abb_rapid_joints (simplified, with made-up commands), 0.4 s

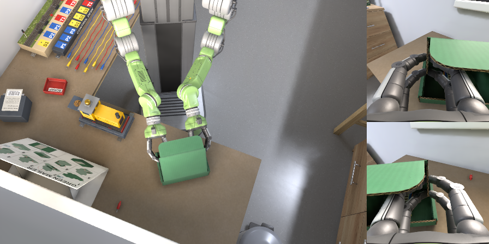R joints -17 -38 64 71 -13 -34 124, 607 -81 946, 93 10 -36, 10 -99 -4, 0, tips 18 -6 146, 18 7 146, -18 7 146, -18 -6 146. L joints -28 -33 52 81 -36 -57 162, 578 104 946, 92 18 -36, 21 -98 3, 0, tips 18 5 146, 18 -8 146, -18 -8 146, -18 5 145. Torso joints 723. Base. Camera 991 -36 2281, -38 5 -92, 8 100 2
T_ROB_R: MoveAbsJ [-17.2,-38.3,63.6,70.7,-12.6,-33.6,123.7], v10, fine, tool0;
T_ROB_R: g_MoveTo 0.0;
T_ROB_R: Set_thumb [18.3,-6.0,145.8];
T_ROB_R: Set_index [18.4,7.0,145.7];
T_ROB_R: Set_middle [-18.4,7.2,145.8];
T_ROB_R: Set_ring [-18.4,-5.8,145.6];
T_ROB_L: MoveAbsJ [-27.5,-33.3,51.7,81.1,-36.0,-57.0,162.2], v10, fine, tool0;
T_ROB_L: g_MoveTo 0.0;
T_ROB_L: Set_thumb [18.3,5.1,146.2];
T_ROB_L: Set_index [18.4,-7.8,146.1];
T_ROB_L: Set_middle [-18.4,-7.7,145.6];
T_ROB_L: Set_ring [-18.4,5.4,145.2];
Set_torso [722.9];
Set_base [0.0,0.0,0.0];

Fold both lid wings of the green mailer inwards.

T_ROB_R: MoveAbsJ [-16.1,-35.8,55.9,71.0,-22.3,-20.1,125.2], v80, fine, tool0;
T_ROB_R: Set_thumb [18.3,10.3,136.9];
T_ROB_R: Set_index [18.4,-16.4,132.1];
T_ROB_R: Set_middle [-18.4,-17.6,131.5];
T_ROB_R: Set_ring [-18.4,16.6,133.3];
T_ROB_L: MoveAbsJ [-29.0,-29.9,42.0,82.6,-50.6,-52.1,173.6], v100, fine, tool0;
T_ROB_L: Set_thumb [18.3,-12.6,136.5];
T_ROB_L: Set_index [18.4,17.0,132.4];
T_ROB_L: Set_middle [-18.4,15.9,132.3];
T_ROB_L: Set_ring [-18.4,-15.6,133.2];
Set_base [0.0,0.1,0.0];
